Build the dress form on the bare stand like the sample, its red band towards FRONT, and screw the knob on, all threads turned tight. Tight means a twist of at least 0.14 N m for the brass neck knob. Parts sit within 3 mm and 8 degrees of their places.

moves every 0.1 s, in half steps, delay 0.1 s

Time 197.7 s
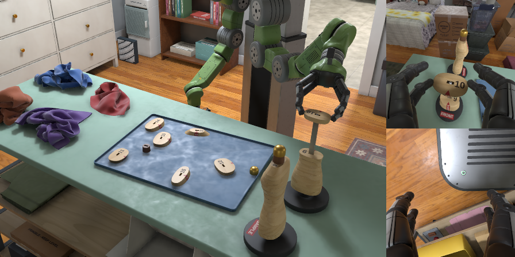C532 R498795711500600500551500414126t518426647i518574647m482574647r482426647e541679746 L578638496465550421408500540080t518548647i518452647m482459647r482540647e581655602

L499534502
L499550502
L498564503
L499578502
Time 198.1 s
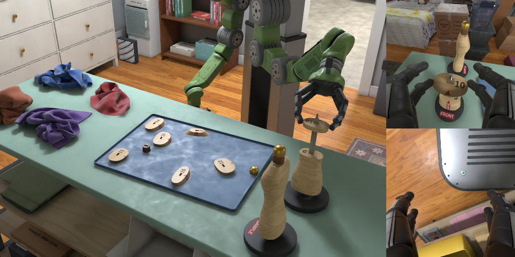C532 R498795711500600500551500414126t518426647i518574647m482574647r482426647e541679746 L578646496465550421408500540080t518548647i518452647m482459647r482540647e580659605

L499582502
L500562503
L500534503
L500516503
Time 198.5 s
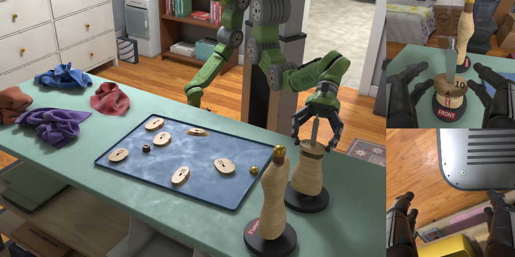C532 R498795711500600500551500414126t518426647i518574647m482574647r482426647e541679746 L578662496465550421409500540080t518548647i518452647m482459647r482540647e578667610

L499506502
L499502502
hold
L499500502
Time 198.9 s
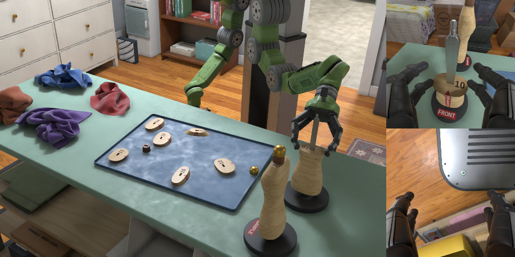C532 R498795711500600500551500414126t518426647i518574647m482574647r482426647e541679746 L578665496465550421409500540080t518548647i518452647m482459647r482540647e578668610

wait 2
Lm500508499r500493499
Lm500503500r500498500
Lt500501500i500499500m500499500r500501500
Lt500502500i500498500m500499500r500501500
Lt500503500i500497500m500498500r500502500
Lt500503500i500497500m500498500r500502500
Lt500504500i500496500m500496500r500504500
Lt500501500i500498500m500493500r500507500
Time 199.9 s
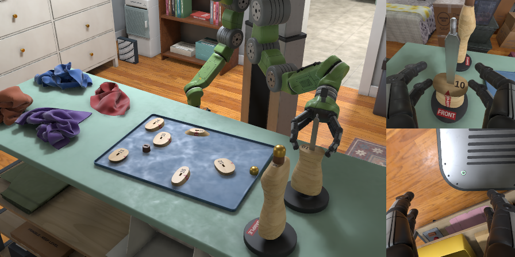C532 R498795711500600500551500414126t518426647i518574647m482574647r482426647e541679746 L578665496465550421409500540086t518551647i518449647m482457647r482543647e578668611

Lt500499500i500501500m500493500r500507500
Li500501500
hold
hold
L500498503
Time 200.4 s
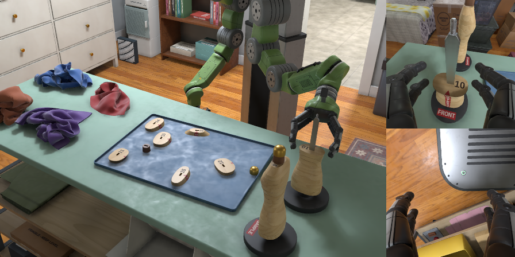C532 R498795711500600500551500414126t518426647i518574647m482574647r482426647e541679746 L578665496465550421409500540087t518551647i518449647m482450647r482550647e578668611

L501496506
L503494510
L507490520
L512486534
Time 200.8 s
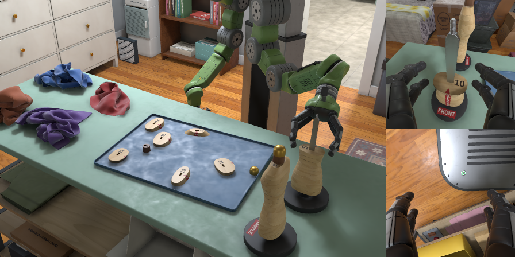C532 R498795711500600500551500414126t518426647i518574647m482574647r482426647e541679746 L578664497465550421409500540087t518551647i518449647m482450647r482550647e578668611

L509478560500504500500
L496470578500508500500
L462478572503512500500
L426492559504520498500
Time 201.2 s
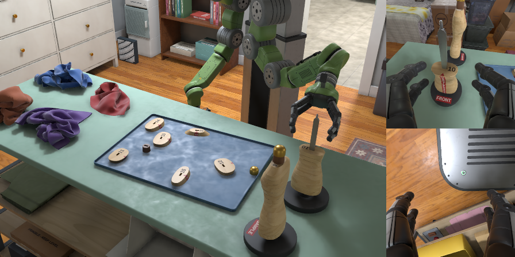C532 R498795711500600500551500414126t518426647i518574647m482574647r482426647e541679746 L578660510463550422410501543087t518551647i518449647m482450647r482550647e577669619

L407502542504526498500
L400506529506530499500
L397508522507532498500
L397508519505532496500
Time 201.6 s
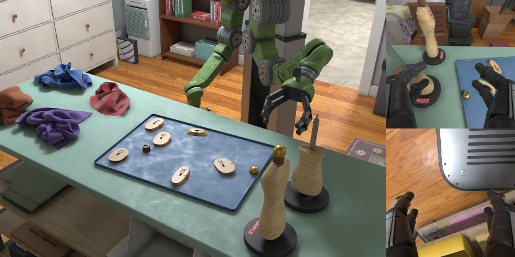C532 R498795711500600500551500414126t518426647i518574647m482574647r482426647e541679746 L558660519450553432420500559087t518551647i518449647m482450647r482550647e572669624

L397512516505534496500
L398514515504534498500
Re500498500 L398514515502534497500e485500473
L398514515504534495500
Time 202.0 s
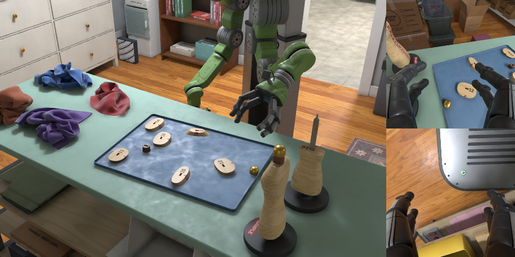C532 R498795711500600500551500414126t518426647i518574647m482574647r482426647e541679746 L535663523437557447436500577087t518551647i518449647m482450647r482550647e569668622

L399516513504534495500
L399518513502534497500
L401520514502532497500
L399520516502532497500
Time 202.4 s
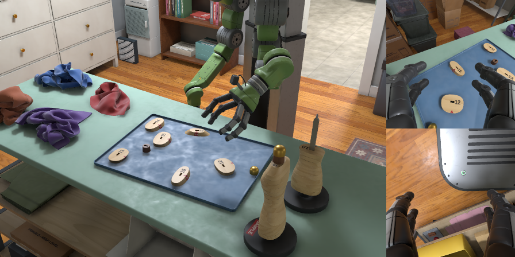C532 R498795711500600500551500414126t518426647i518574647m482574647r482426647e541679746 L513667526428560466458500591087t518551647i518449647m482450647r482550647e565667615

L401522517501532496500
L401522517501530496500
L401524520501530496500
L403524521501530496500
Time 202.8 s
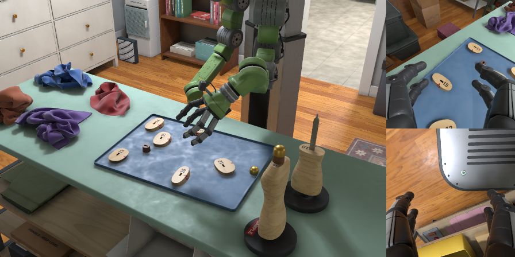C532 R498795711500600500551500414126t518426647i518574647m482574647r482426647e541679746 L491673530424564485480500598087t518551647i518449647m482450647r482550647e558665608

L405526522501528496500
L403528524500528497500
L404528527500528497500
L405528528498528496500
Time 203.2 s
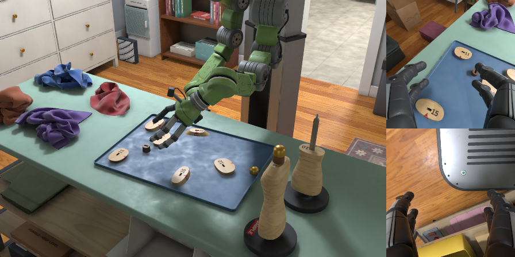C532 R497795711500600500551500414126t518426647i518574647m482574647r482426647e541679746 L469679536425566502502500600087t518551647i518449647m482450647r482550647e549662601

L406528531498526496500
L407530532498526496500
L409532536498526496500
L412532536498526496500
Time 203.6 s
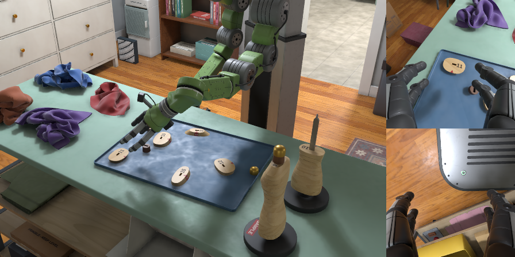C532 R497795711500600500551500414126t518426647i518574647m482574647r482426647e541679746 L448686543430569517524500597087t518551647i518449647m482450647r482550647e537658595

L432530529497520498500
L453526522498514499500
L472524514
L488518506497502500500
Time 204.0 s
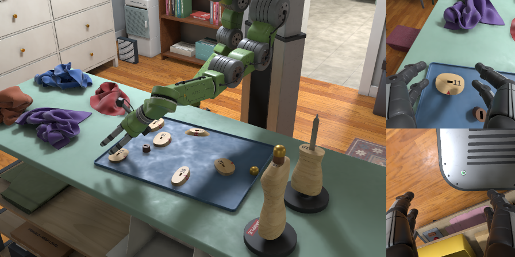C532 R497795711500600500551500414126t518426647i518574647m482574647r482426647e541679746 L435693548434571527537499593087t518551647i518449647m482450647r482550647e526653591

L498510503
L502500501500500500500
hold
hold
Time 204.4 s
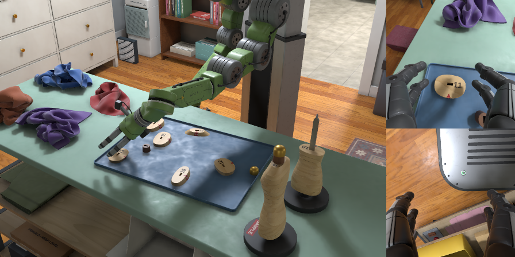C532 R497795711500600500551500414126t518426647i518574647m482574647r482426647e541679746 L434695549435571527538500593087t518551647i518449647m482450647r482550647e525653591

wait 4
L502498501
hold
hold
Re492492494 L502510501e500494500
L500524503
L500528503
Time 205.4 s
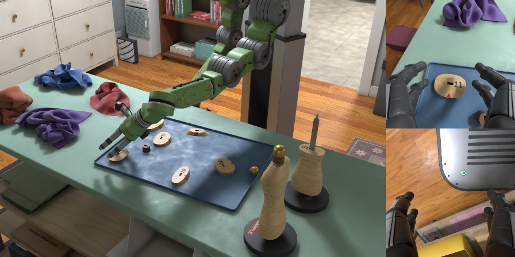C532 R497795711500600500551500414126t518426647i518574647m482574647r482426647e540678746 L434697549435571527538500593087t518551647i518449647m482450647r482550647e525653591

L502528501
L502518501
L502514501
L502508501
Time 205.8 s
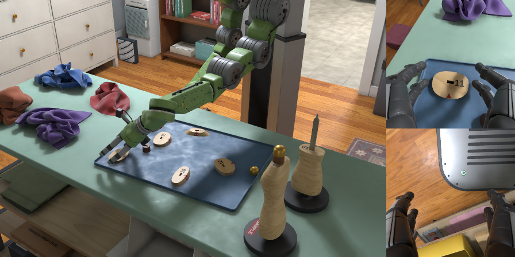C532 R497795711500600500551500414126t518426647i518574647m482574647r482426647e540678746 L434702549435571527538500593087t518551647i518449647m482450647r482550647e525654591

L502504501
hold
hold
L500498503
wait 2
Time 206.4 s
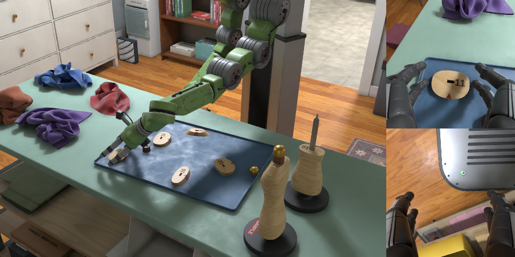C532 R497795711500600500551500414126t518426647i518574647m482574647r482426647e540678746 L434703549435571527538500593087t518551647i518449647m482450647r482550647e525655591

hold
Lm500511500r500489500
Lm500509501r500492501
Lm500511500r500489500
Lm500511500r500489500
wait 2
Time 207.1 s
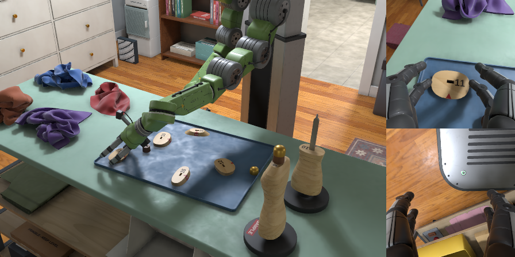C532 R497795711500600500551500414126t518426647i518574647m482574647r482426647e540678746 L434703549435571527538500593087t518551647i518449647m482457648r482544647e525655591

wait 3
L502478501
L508458503
L534446508500496500500
L563444513500490500500
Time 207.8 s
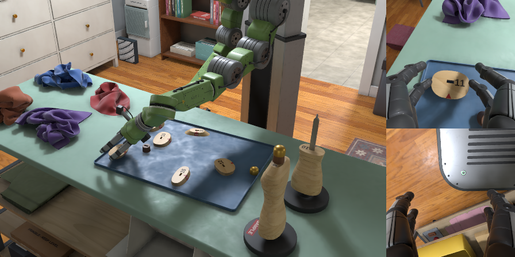C532 R497795711500600500551500414126t518426647i518574647m482574647r482426647e540678746 L435698549434571526537500593087t518551647i518449647m482457648r482544647e525654592

L578444507500484500500
L583444493500480500500
L582446482502480501500
L578446474503480500500
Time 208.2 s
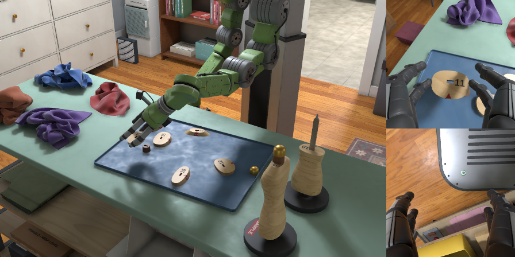C532 R498795711500600500551500414126t518426647i518574647m482574647r482426647e540678746 L452686549431571516524501597087t518551647i518449647m482457648r482544647e537658599

L577444469501478498500
L576444467501476498500
L575444465500476500500e533492503
L576446463500476500500e531490499
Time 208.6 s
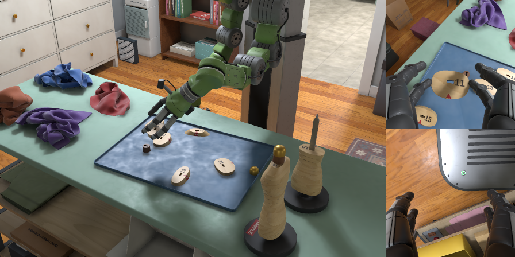C532 R497795711500600500551500414126t518426647i518574647m482574647r482426647e540678745 L469674541429571505506500600087t518551647i518449647m482457648r482544647e546656602

L576446463501476498500e528486496
L575446462500476500500
L576450460500476500500
L576450460500476500500
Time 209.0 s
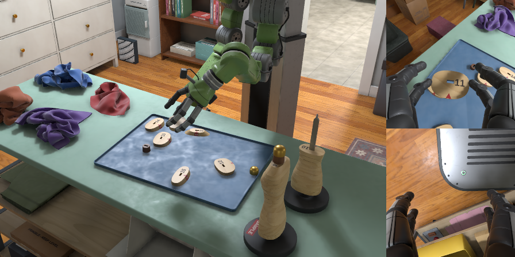C532 R497795711500600500551500414126t518426647i518574647m482574647r482426647e540678745 L485663532429570491488500599087t518551647i518449647m482457648r482544647e552654602

L576452460500476500500e524486486
L579454460500476497500e525488484
L581456461500474497500e525482487
L579456463500474500500e527486485
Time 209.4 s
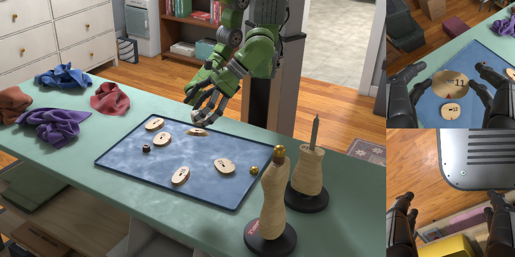C532 R497795711500600500551500414126t518426647i518574647m482574647r482426647e540678746 L503652522433571478469500595087t518551647i518449647m482457648r482544647e558650600

Re502500501 L581458464500476500500e526492480
L584460463498476499500e525486481
L582462465498474499500e525478487
L584464466500474500500e527480488
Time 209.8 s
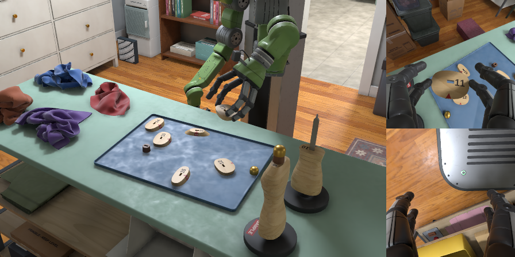C532 R497795711500600500551500414126t518426647i518574647m482574647r482426647e540678746 L521644513438571466452500588087t518551647i518449647m482457648r482544647e563647596

L584466469500474500500
L587468469500474500500
L590470471498474499500
L591472474498474499500
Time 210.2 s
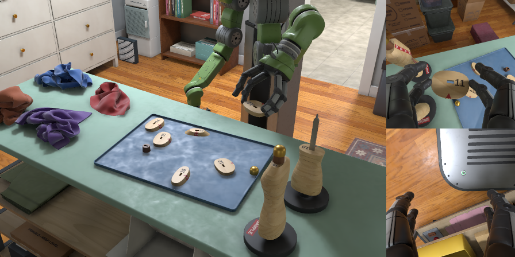C532 R498795711500600500551500414126t518426647i518574647m482574647r482426647e539677745 L541637505445570455436499577087t518551647i518449647m482457648r482544647e570642593

L591474474498474499500
L591476474500474500500
L593480478500474500500
L590484481498474499500
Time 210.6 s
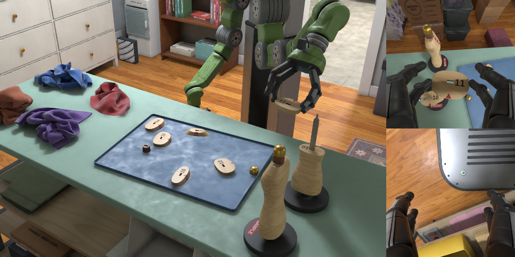C532 R498795711500600500551500414126t518426647i518574647m482574647r482426647e540677745 L561632499455571445422499563087t518551647i518449647m482457648r482544647e577638591

L577492486500478497500
L556500490498484499500
L531508496498490499500
L513512500
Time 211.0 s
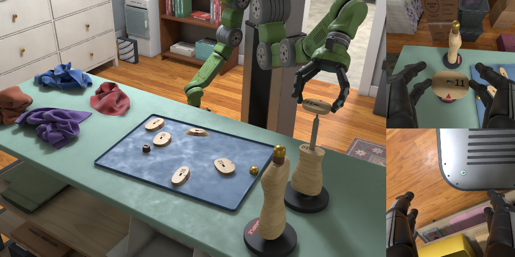C532 R498795711500600500551500414126t518426647i518574647m482574647r482426647e540677745 L577631495463571439414500551087t518551647i518449647m482457648r482544647e582636590

L504508501
L500502503500498500500
hold
hold
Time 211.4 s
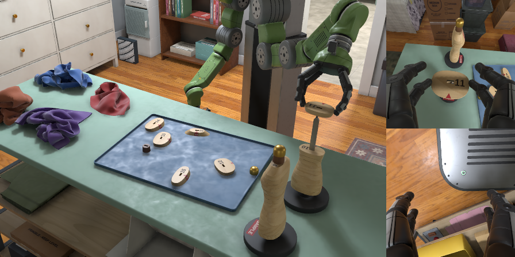C532 R498795711500600500551500414126t518426647i518574647m482574647r482426647e540677745 L578633495465571439413500550087t518551647i518449647m482457648r482544647e583637590

hold
hold
L499500502
L498500503
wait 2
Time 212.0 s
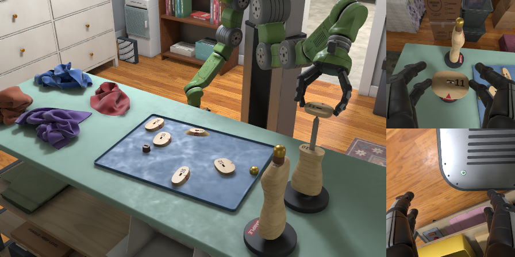C532 R498795711500600500551500414126t518426647i518574647m482574647r482426647e540677745 L577633495465571439413500550087t518551647i518449647m482457648r482544647e583638591

hold
L499500502
L497502500
L497502500
L499502502
L499504504
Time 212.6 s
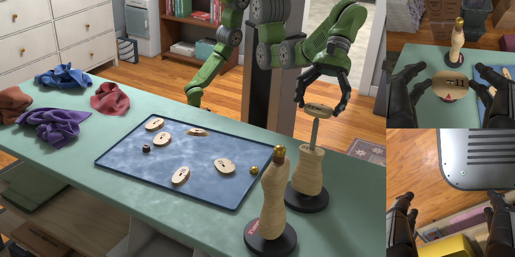C532 R498795711500600500551500414126t518426647i518574647m482574647r482426647e540677745 L577634495465571439413500550087t518551647i518449647m482457648r482544647e582638591

hold
hold
hold
L500504500
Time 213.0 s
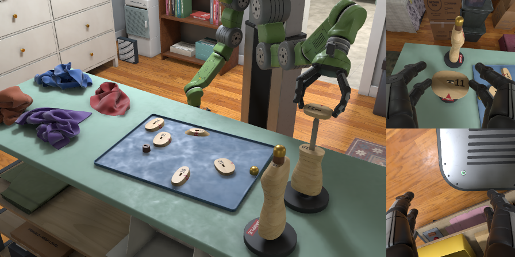C532 R498795711500600500551500414126t518426647i518574647m482574647r482426647e540677745 L577634495465571439413500550087t518551647i518449647m482457648r482544647e582639591

L500508500
L499512502
L500514503
L500514503
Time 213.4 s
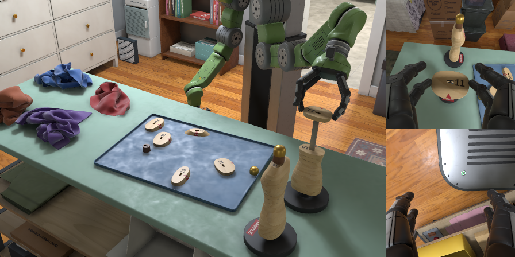C532 R498795711500600500551500414126t518426647i518574647m482574647r482426647e540677745 L577637495465571439413500550087t518551647i518449647m482457648r482544647e582640591

L499516502
L499524502
L499534502
L500550503
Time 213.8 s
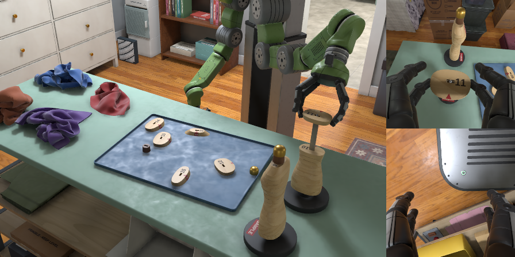C532 R498795711500600500551500414126t518426647i518574647m482574647r482426647e540677745 L577642495465571439413500550087t518551647i518449647m482459648r482542647e582643592

L499562502
L499570502
L500568503
L500548503
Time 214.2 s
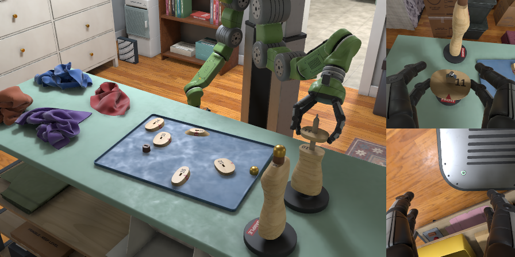C532 R498795711500600500551500414126t518426647i518574647m482574647r482426647e540677745 L577656495465571439413500550087t518551647i518449647m482459648r482542647e581651596

L499524502
L499512502
L500506503
hold
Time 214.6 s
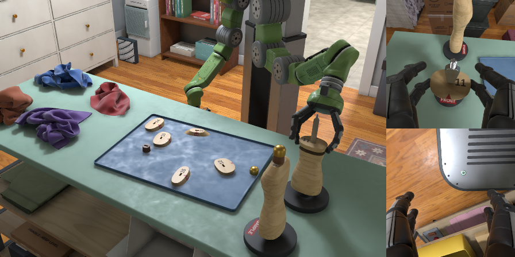C532 R498795711500600500551500414126t518426647i518574647m482574647r482426647e540677745 L577662495465571439413500550087t518551647i518449647m482459648r482542647e580655598

hold
L499498502
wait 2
Lm500506500r500494500
Lm500502500r500498500
Lt500501500i500499500m500499500r500501500
Lt500502500i500498500m500499500r500501500
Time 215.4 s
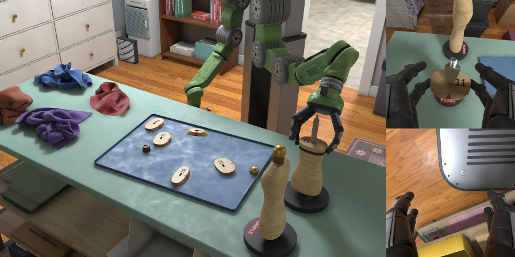C532 R498795711500600500551500414126t518426647i518574647m482574647r482426647e540677745 L577662495465571439413500550087t518551647i518449647m482458648r482542647e580655598

Lt500503500i500497500m500498500r500502500
Lt500503500i500497500m500497500r500503500
Lt500504500i500496500m500496500r500504500
Lt500501500i500498500
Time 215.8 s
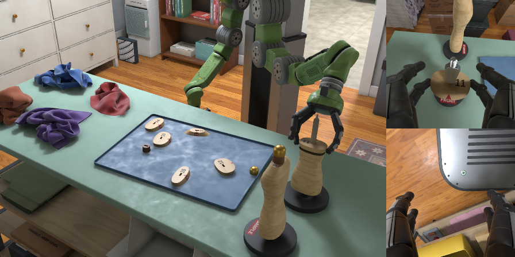C532 R498795711500600500551500414126t518426647i518574647m482574647r482426647e540677745 L577662495465571439413500550092t518554647i518446647m482456648r482544647e580655598

Li500501500m500497500r500503500
Lt500498500i500503500m500494500r500507500
Lm500494499r500506499
hold
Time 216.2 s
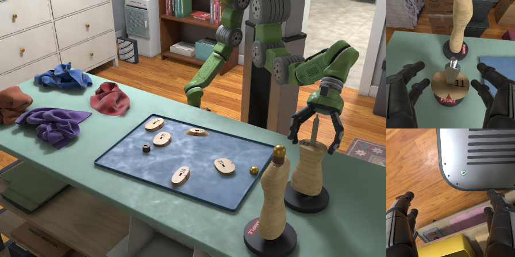C532 R498795711500600500551500414126t518426647i518574647m482574647r482426647e540677745 L577662495465571439413500550093t518555647i518446647m482450648r482550648e580655598

Lt500499500
L501498506
L503496510
L509492517
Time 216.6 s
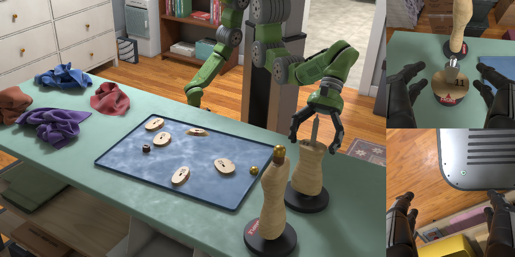C532 R498795711500600500551500414126t518426647i518574647m482574647r482426647e540677745 L577662496465571439413500550091t518553647i518447647m482447647r482553647e580655598

L514486531e505506514
L520476553e506506528
L517472573501502498500e502502540
L486480577503508500500e490508543
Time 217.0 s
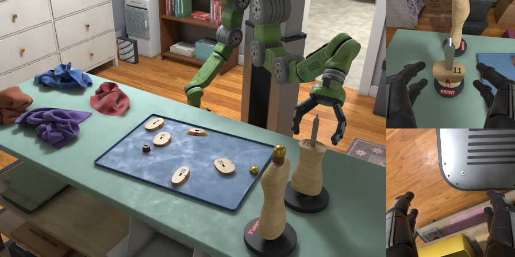C532 R498795711500600500551500414126t518426647i518574647m482574647r482426647e540678745 L581658504465571438413500550091t518553647i518447647m482447647r482553647e581656602

Re500500500 L449496572504512498500e479518537
Re500498500 L426510557507516498500e473522525
L417518542508520496500
L413526531509524495500
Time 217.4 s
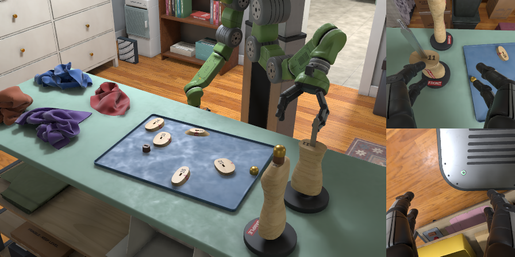C532 R498795711500600500551500414126t518426647i518574647m482574647r482426647e539677745 L570658518461573444418500557091t518553647i518447647m482447647r482553647e577660611

L412532526510526493500
L414540520510528493500
L415544515509528495500
L419550513508526493500
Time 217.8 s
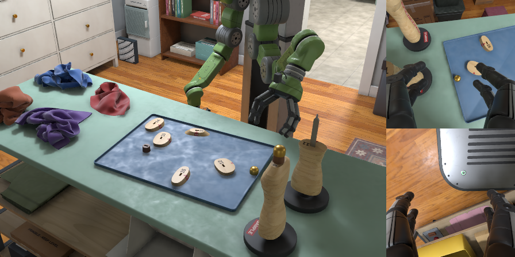C532 R498795711500600500551500414126t518426647i518574647m482574647r482426647e539677745 L551667524456579457431500572091t518553647i518447647m482447647r482553647e571662613

L422554513506526492500
L426558514506526492500
L428558515505524494500
L429558516505524494500
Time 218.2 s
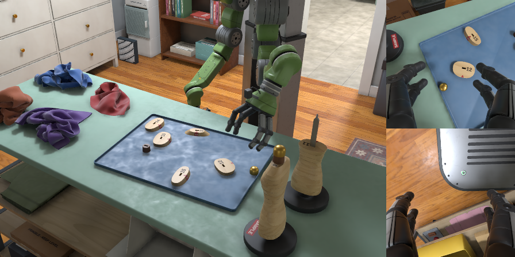C532 R498795711500600500551500414126t518426647i518574647m482574647r482426647e539677745 L534679527454583470446500584091t518553647i518447647m482447647r482553647e566664612

L434558517505522494500
L448552515502518494500
L466542512501512496500
L484530508501506498500
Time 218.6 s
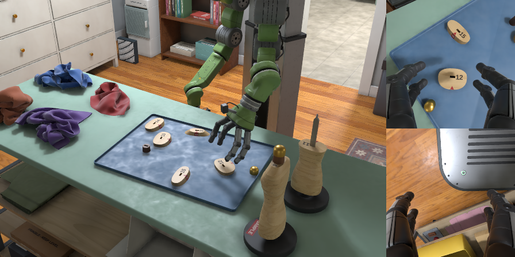C532 R497795711500600500551500414126t518426647i518574647m482574647r482426647e539677745 L521692530454586479459500591091t518553647i518447647m482447647r482553647e562668612

L494520505
L498508503
L500502503
hold
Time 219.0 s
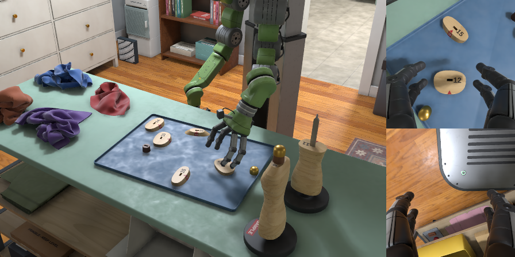C532 R498795711500600500551500414126t518426647i518574647m482574647r482426647e539677745 L519695531454587481461500592091t518553647i518447647m482447647r482553647e561670613

hold
hold
hold
L500498500
hold
L502498501
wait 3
L500512500
